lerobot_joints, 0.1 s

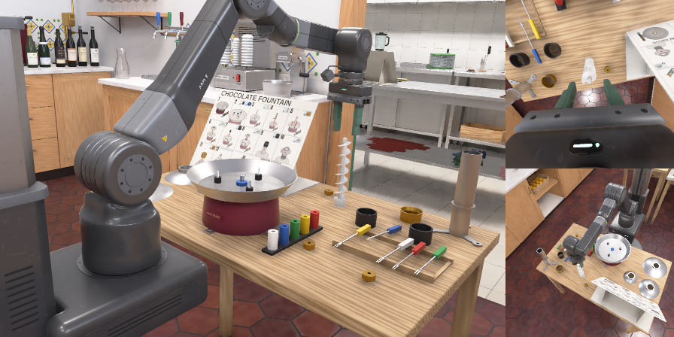R joints 2 49 47 0 83 6, 705 -88 980, 0 0 -100, 14 99 0, 52. Torso joints 399. Base. Camera -366 -697 1219, 72 63 -29, 67 -75 3
{"j1.pos": 2.1, "j2.pos": 49.5, "j3.pos": 47.2, "j4.pos": 0.1, "j5.pos": 83.2, "j6.pos": 5.9, "grip.pos": 48, "t1.pos": 399.2, "forward.pos": 0.0, "left.pos": 0.0, "turn_left.pos": 0.0}

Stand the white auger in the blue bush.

{"j1.pos": 2.2, "j2.pos": 49.7, "j3.pos": 47.8, "j4.pos": 0.1, "j5.pos": 82.5, "j6.pos": 5.8, "grip.pos": 48, "t1.pos": 399.2, "forward.pos": 0.2, "left.pos": 0.1, "turn_left.pos": 0.0}
